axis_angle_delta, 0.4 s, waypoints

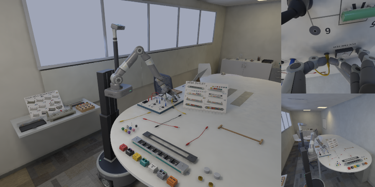R 583 301 49, 61 -8 -79, 33 93 17, 4, tips 0 -16 158, 30 94 176, 0 12 162, -30 94 176. Base. Camera 1250 -1362 798, -51 79 -35, 84 54 -2

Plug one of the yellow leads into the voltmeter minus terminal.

position: 0.1 0.1 0.5; rotation: 0.27 0.96 0.04 11.2; gripper: 1.7; thumb: 0.0 -0.8 0.0; index: 0.0 0.9 -0.4; middle: 0.0 0.9 -0.1; ring: 0.0 0.9 -0.4
base: 0.0 0.0 0.0
